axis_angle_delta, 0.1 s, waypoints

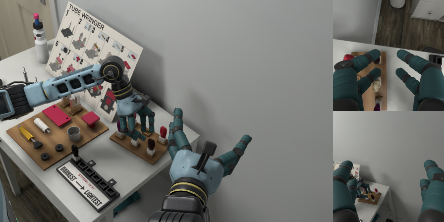R 472 -168 491, 78 62 -7, 61 -78 -13, 112, tips 19 -66 131, 19 66 131, -19 66 131, -19 -66 131. L 548 165 138, 18 -52 -84, -94 -35 1, 26, tips 19 21 131, 19 -21 131, -19 -21 131, -19 21 131. Base. Camera 123 -477 980, 45 56 -69, 83 -56 8

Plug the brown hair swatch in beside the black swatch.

right position: 0.0 0.0 0.0; rotation: 0.13 -0.70 0.70 0.1
left position: 3.5 -1.6 -0.8; rotation: 0.23 -0.40 0.88 1.4; gripper: 2.5; thumb: 0.0 0.0 0.0; index: 0.0 0.1 0.0; middle: 0.0 0.0 0.0; ring: 0.0 0.0 0.0
base: 0.0 0.0 -0.1
